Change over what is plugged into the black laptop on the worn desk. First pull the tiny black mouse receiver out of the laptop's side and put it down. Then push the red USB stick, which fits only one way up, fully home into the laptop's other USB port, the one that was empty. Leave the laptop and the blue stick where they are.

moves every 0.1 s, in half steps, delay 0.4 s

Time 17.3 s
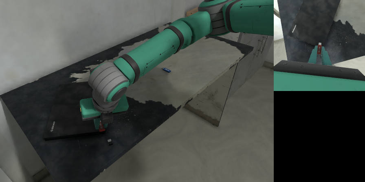C539 R458634366477590537594511532017e556553399

R494534509502500500500e495508493
R501516506
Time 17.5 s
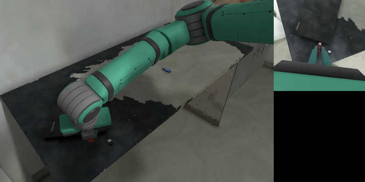C539 R451637358485589543596503526017e538555390

R502504502
hold
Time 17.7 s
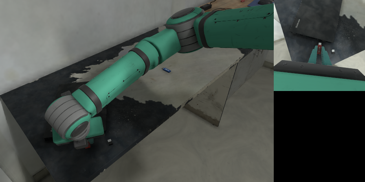C539 R449643357489588546597500524017e531558385

hold
hold
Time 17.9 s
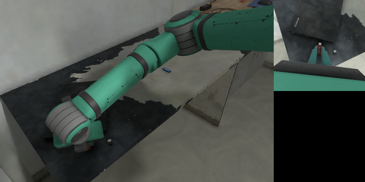C539 R448646358488588546597500524017e530559384

hold
hold
hold
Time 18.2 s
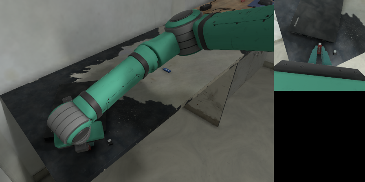C539 R449646358488588546597501524017e530559384

R500498502
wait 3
R501500506
R499500514
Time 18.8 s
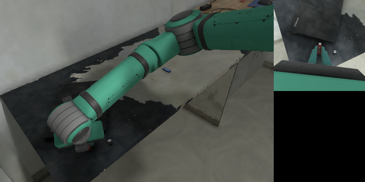C539 R449646358488588546597501524017e530559384

R499500516
R498500512
R498500508
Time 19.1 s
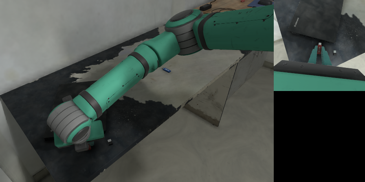C539 R449646358488588546597501524017e530559384

R499500506
R499500504
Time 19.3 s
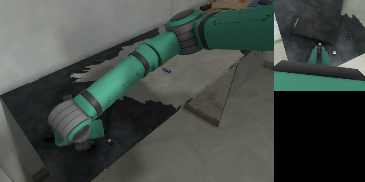C539 R449646360488588546597500524017e531559385

R499502504
R501504504
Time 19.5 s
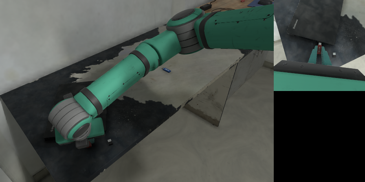C539 R448646361488588546597500524017e531559385

R501504506
R501502504500504500500
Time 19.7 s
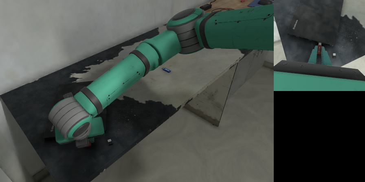C539 R448646362488588546597501524017e532559385

R501500504500510500500
R501500504500514498500
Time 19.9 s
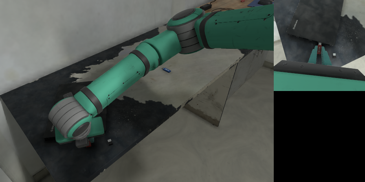C539 R448646362488588546597501524017e532559385

R499500504500514498500
R499500504500512500500
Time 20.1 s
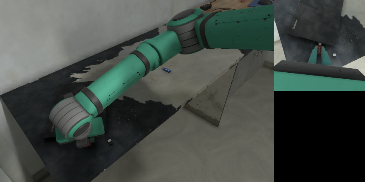C539 R448646362488588546597501524017e532559385

R499498504500508500500
R499498504502504500500
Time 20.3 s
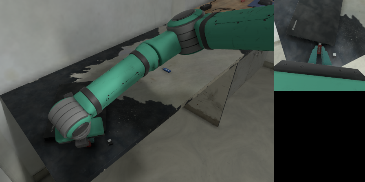C539 R448646362489588546598501521017e531559385

hold
hold
